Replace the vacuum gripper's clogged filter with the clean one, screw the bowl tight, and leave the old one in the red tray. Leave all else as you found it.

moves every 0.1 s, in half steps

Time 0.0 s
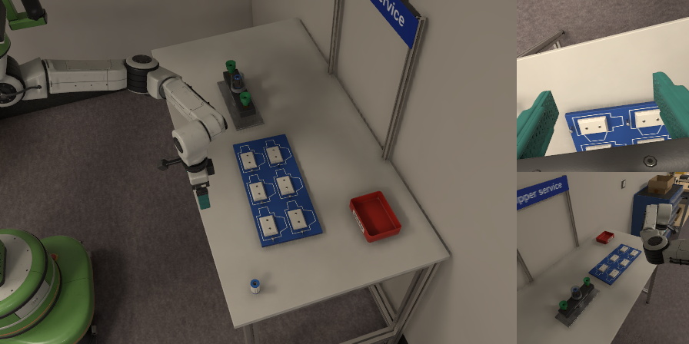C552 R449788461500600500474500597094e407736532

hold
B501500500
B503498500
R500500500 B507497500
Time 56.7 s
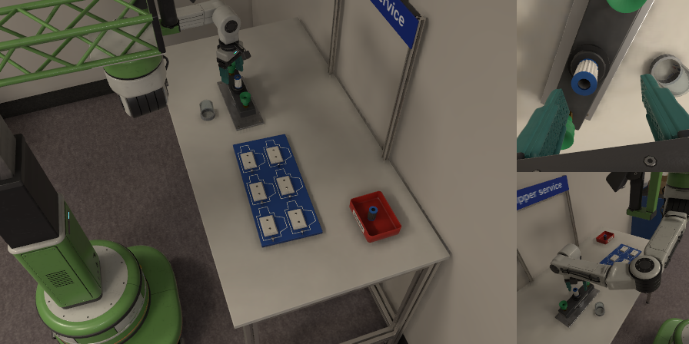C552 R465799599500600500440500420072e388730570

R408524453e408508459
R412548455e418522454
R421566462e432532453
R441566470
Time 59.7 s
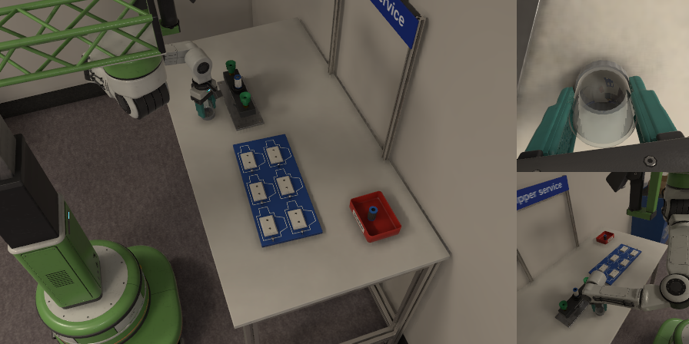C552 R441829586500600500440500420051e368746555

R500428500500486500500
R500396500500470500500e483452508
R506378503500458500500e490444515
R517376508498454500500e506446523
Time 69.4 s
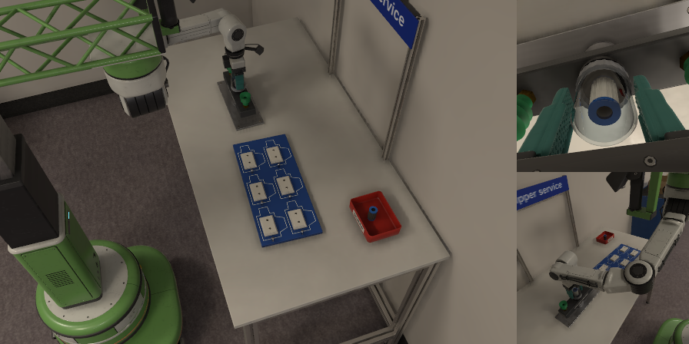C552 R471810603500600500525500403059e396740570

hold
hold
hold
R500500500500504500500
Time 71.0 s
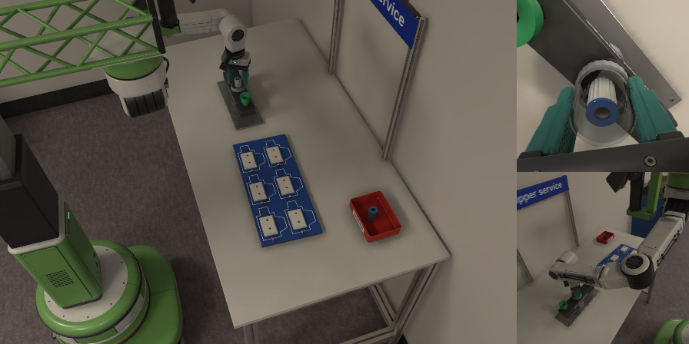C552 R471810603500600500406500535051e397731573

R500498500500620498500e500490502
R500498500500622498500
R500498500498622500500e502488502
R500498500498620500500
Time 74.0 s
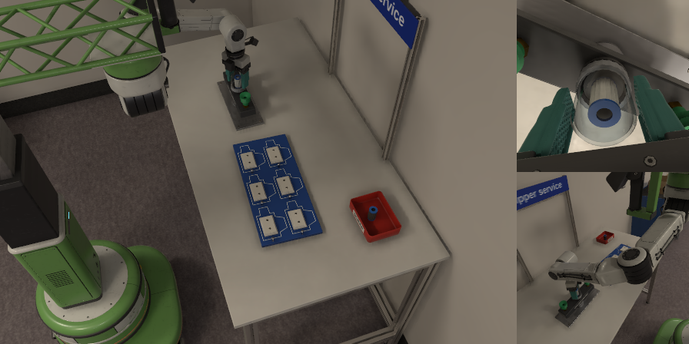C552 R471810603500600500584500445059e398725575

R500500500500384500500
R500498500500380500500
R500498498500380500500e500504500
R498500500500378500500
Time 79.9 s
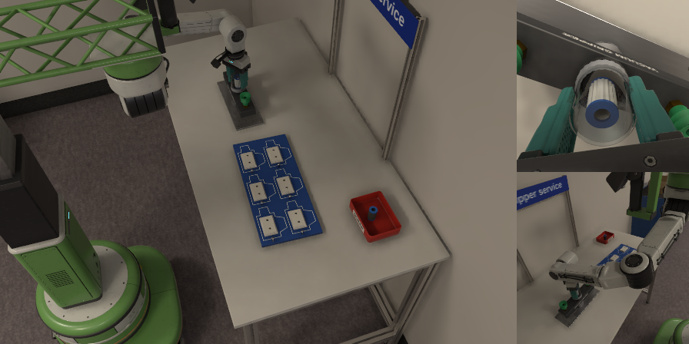C552 R471810603500600500431500572051e397730573

R500498498500622500500e502488502
R500498498498622500500
R500498498498622500500e502490502
R500498498500620500500
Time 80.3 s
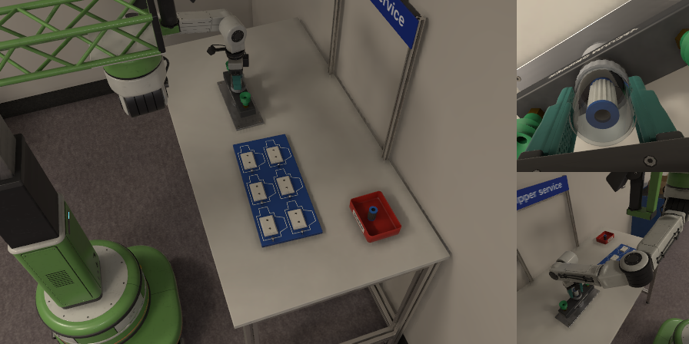C552 R471811603500600500513500599051e397728574

R500498498500620500500e502492502
R500498498500622500500
R500498498500622500500e502490502
R500498498500622500500
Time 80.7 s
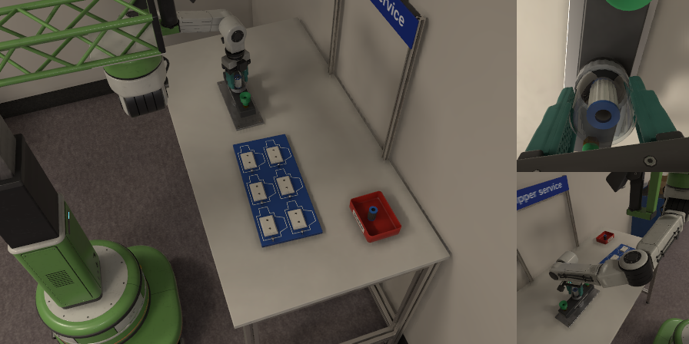C552 R471811603500600500585500552051e397727574

R500498498500622500500e502490502
R500498498500622500500
R500498498500620500500e504492502
R500498498500616500500
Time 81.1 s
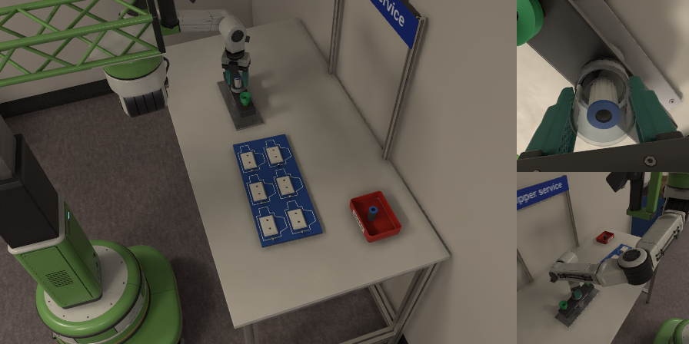C552 R471811603500600500594500466051e398725575

R500498498500596500500
R500498498500570500500e504492502
R500498498500538500500
R500498498500514500500
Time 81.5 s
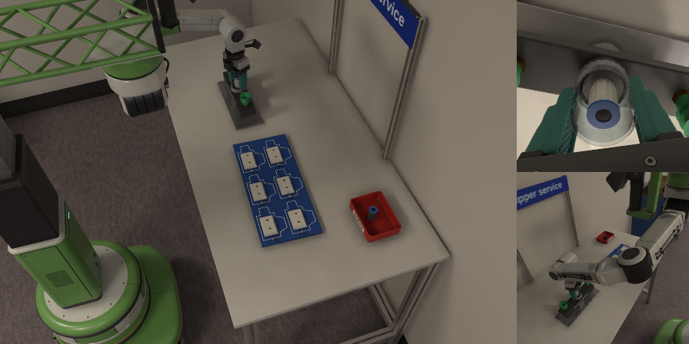C552 R471811603500600500564500423051e398724575

hold
hold
R500498498500500500514
R500498498500500500508
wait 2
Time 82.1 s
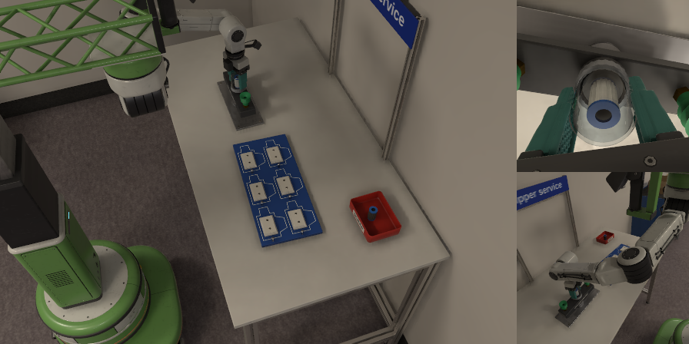C552 R471811603500600500562500422051e398724575

hold
hold
R498500502500494500500
R498500502500474500500
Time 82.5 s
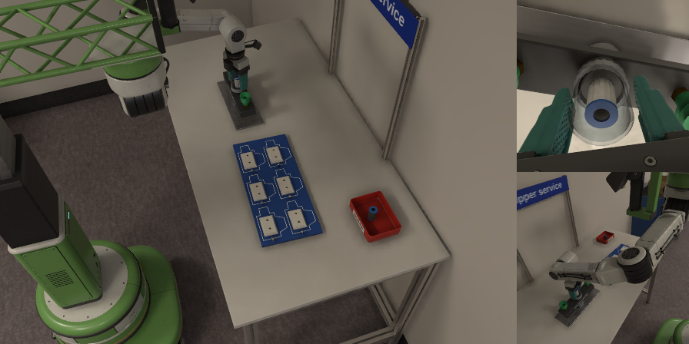C552 R471811602500600500564500423059e398724575

R500500500500450500500
R500498500500426500500
R500498500500408500500e500502500
R500500500500402500500
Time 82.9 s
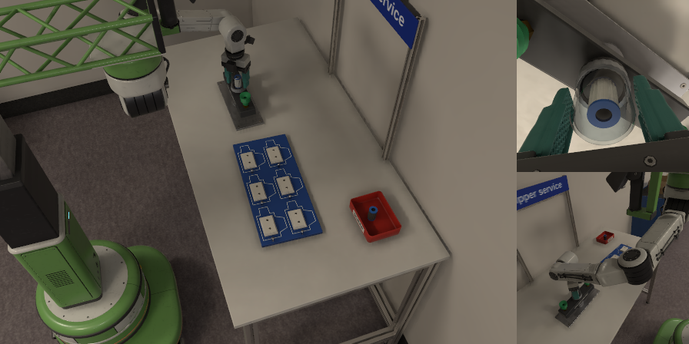C552 R471811603500600500593500463059e398725575

R500500498500400502500
R500500498500400500500e502502500
R500500500500400500500
R500500500500400500500
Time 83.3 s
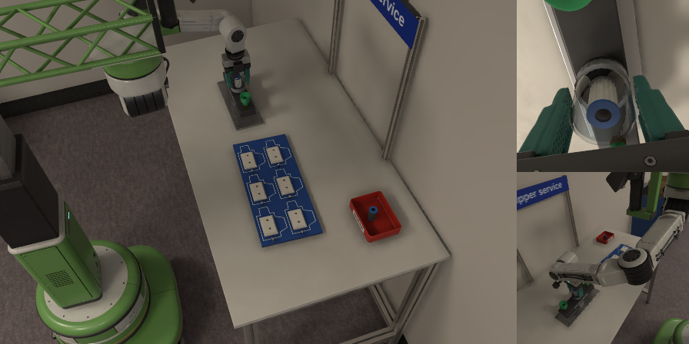C552 R471811602500600500594500535059e398726574

R500500500500402500500e498508498
R500498500500420500500
R500498500500442500500
R500500500500468500500
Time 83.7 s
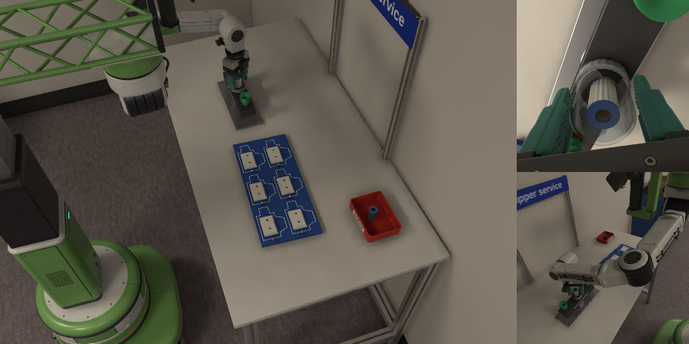C552 R471811603500600500558500582059e397728574

hold
hold
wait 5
R500498500500500500483
hold
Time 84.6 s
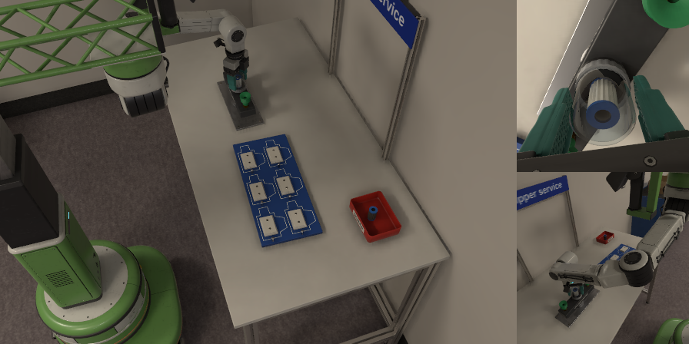C552 R471811603500600500554500584059e397728574

hold
hold
hold
hold
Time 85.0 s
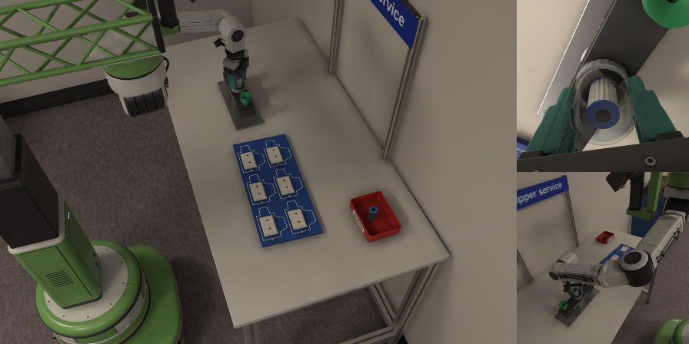C552 R471811603500600500554500584051e397728574

hold
hold
R500500500500516500500
R500500500500544500500e502492502
R500500500500576500500
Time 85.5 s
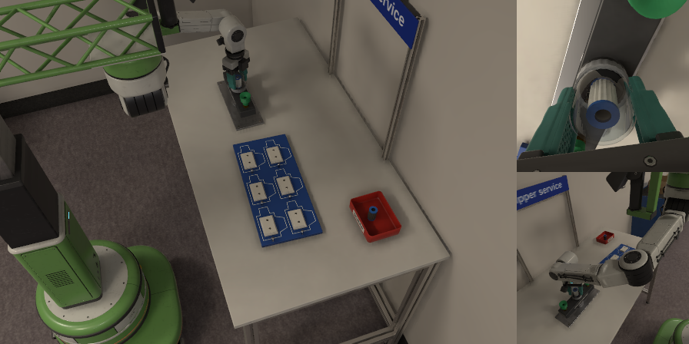C552 R471811603500600500571500570051e397727574

R500500500500602500500
R500500500500616500500e504492502
R500500500500622500500
R500500500500612500500e504492502
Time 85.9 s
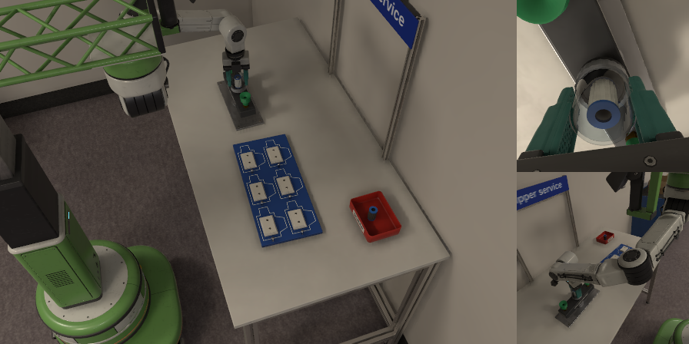C552 R471811603500600500600500494051e398726574

R500500500500592500500
R500500500500574500500
R500500500500560500500
R500500500500552500500e500494500
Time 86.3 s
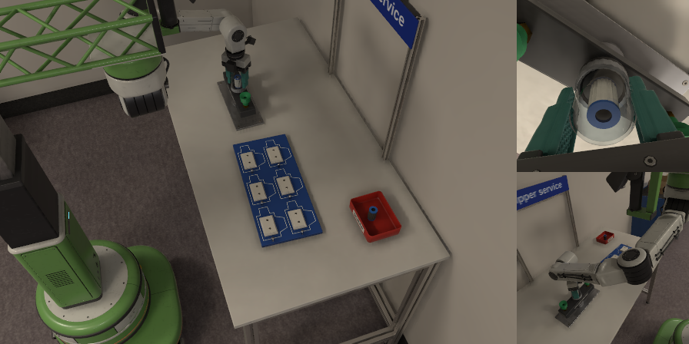C552 R471811603500600500586500448052e398725575

R500500500500548498500
R500500500500542500500
R500500500500528500500
hold
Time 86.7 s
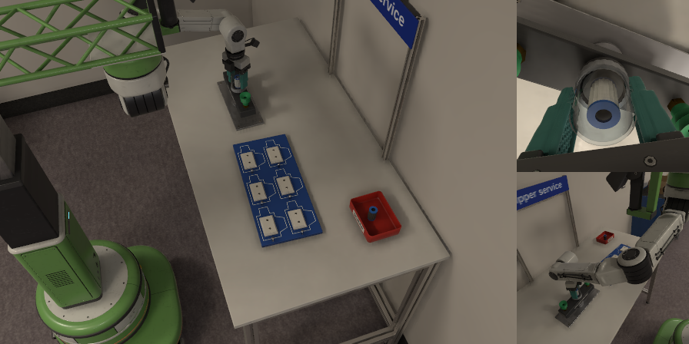C552 R471811603500600500574500433051e398725575

hold
R500500500500504500540
R500500500500502500540
R500500500500502500540
R500500500500504500540
R500500500500502500540
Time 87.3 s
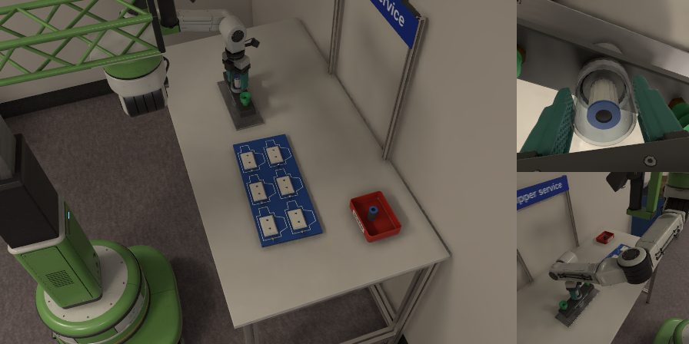C552 R471811603500600500573500432062e398725575

R500500500500500500532
hold
hold
hold
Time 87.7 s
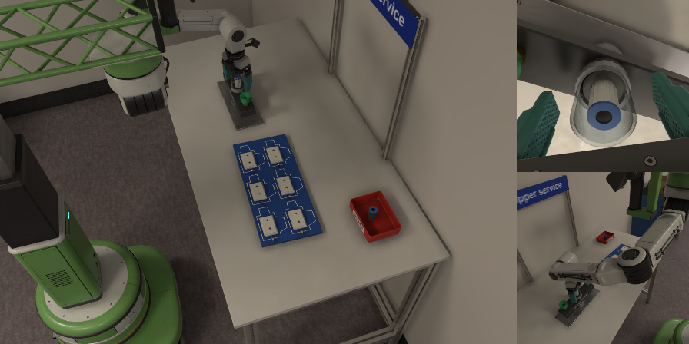C552 R471811603500600500573500432094e398725575

hold
R500494500
R500476500
R498452498
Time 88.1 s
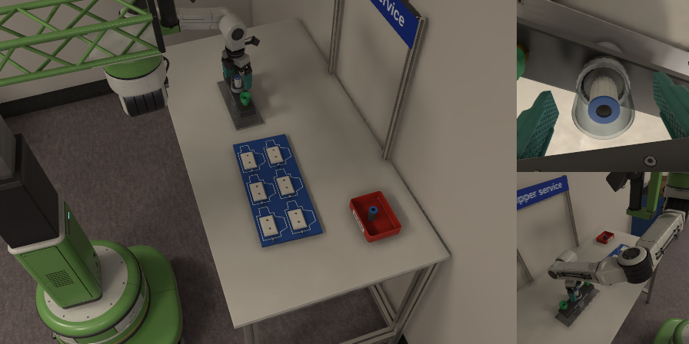C552 R471808603500600500573500432094e398724575

R498420496e486450503
R497396492e484430502
R487394471
R475408449
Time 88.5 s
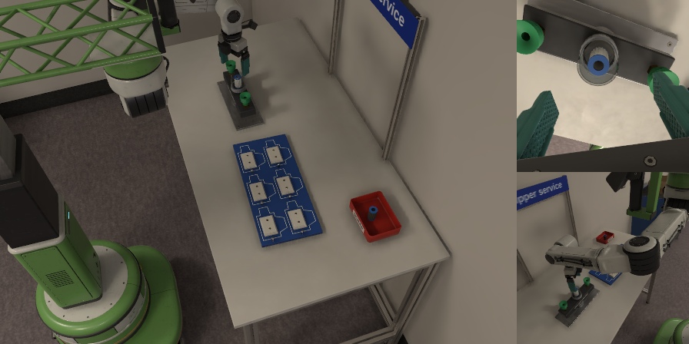C552 R469787598500600500573500432094e394711575

R475434447
R482460460
R490482479
hold
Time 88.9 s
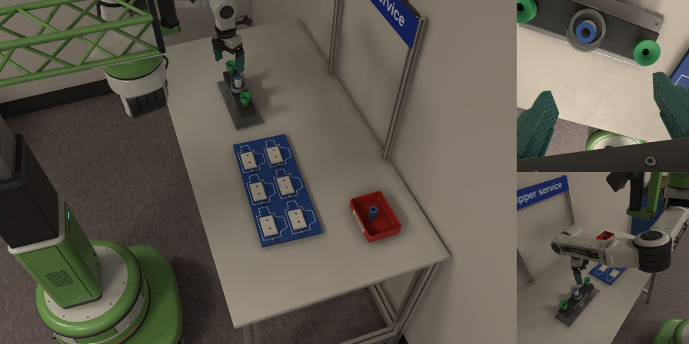C552 R466780591500600500573500432094e387705572

hold
hold
R500500498
hold
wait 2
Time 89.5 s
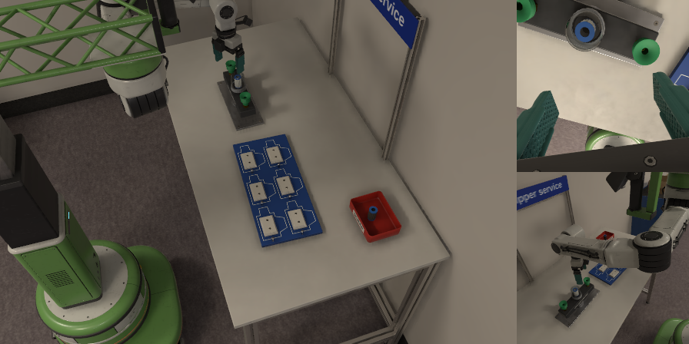C552 R466780591500600500573500432094e387706572

hold
hold
hold
hold
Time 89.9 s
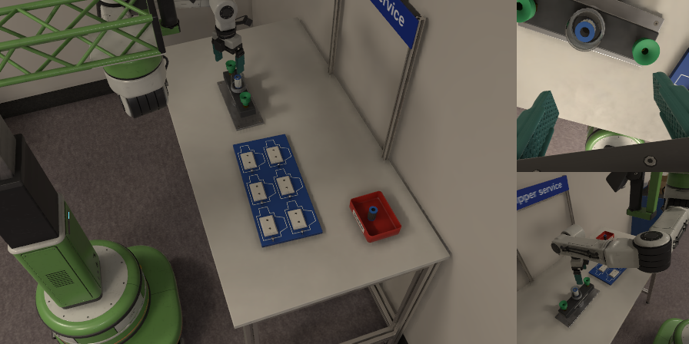C552 R466780591500600500573500432094e387706572

hold
hold
hold
hold
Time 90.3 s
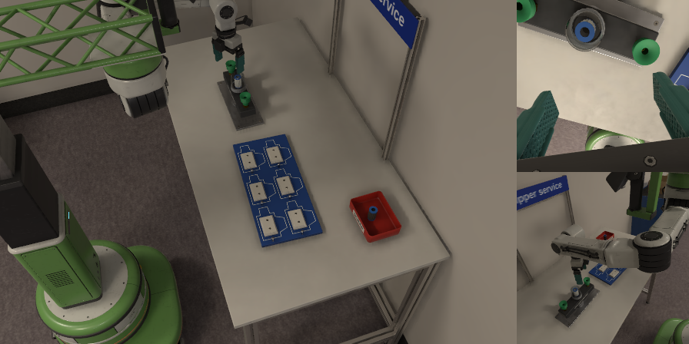C552 R466780591500600500573500432094e387706572

done
